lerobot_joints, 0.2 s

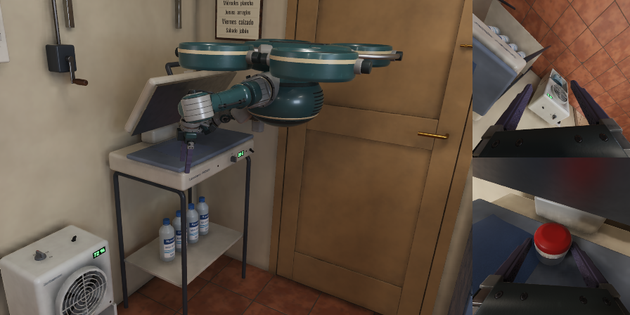R joints 50 30 -68 64 -145 18 28, 565 -131 925, 79 33 -52, 39 -92 -1, 80. L joints 66 83 -81 138 69 -76 107, 254 264 969, 17 -2 -98, -75 65 -14, 80. Torso joints 626. Camera -557 1278 1456, 48 -81 -33, -86 -52 3
{"right_j1.pos": 50.0, "right_j2.pos": 29.8, "right_j3.pos": -68.3, "right_j4.pos": 63.6, "right_j5.pos": -144.8, "right_j6.pos": 17.6, "right_j7.pos": 27.7, "right_grip.pos": 100, "left_j1.pos": 66.3, "left_j2.pos": 83.5, "left_j3.pos": -81.2, "left_j4.pos": 138.5, "left_j5.pos": 69.3, "left_j6.pos": -76.0, "left_j7.pos": 106.6, "left_grip.pos": 100, "t1.pos": 626.3}

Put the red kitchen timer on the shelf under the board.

{"right_j1.pos": 50.0, "right_j2.pos": 29.8, "right_j3.pos": -68.3, "right_j4.pos": 63.6, "right_j5.pos": -144.8, "right_j6.pos": 17.6, "right_j7.pos": 27.7, "right_grip.pos": 90, "left_j1.pos": 66.3, "left_j2.pos": 83.5, "left_j3.pos": -81.2, "left_j4.pos": 138.5, "left_j5.pos": 69.3, "left_j6.pos": -75.9, "left_j7.pos": 106.6, "left_grip.pos": 100, "t1.pos": 626.3}
